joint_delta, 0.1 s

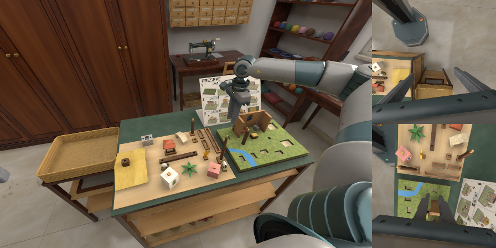R joints 106 73 -108 105 -87 86 -46, 531 -497 983, -1 -1 -100, 98 -22 0, 28. L joints 113 61 -89 122 -69 102 -116, 463 317 1149, 0 0 -100, 0 100 0, 128. Torso joints 719. Base. Head -27 41. Camera 130 -39 1451, 67 -34 -67, -45 -89 0

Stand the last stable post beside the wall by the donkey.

R479417511456512482536500 L500501501501501500501500 B500500500
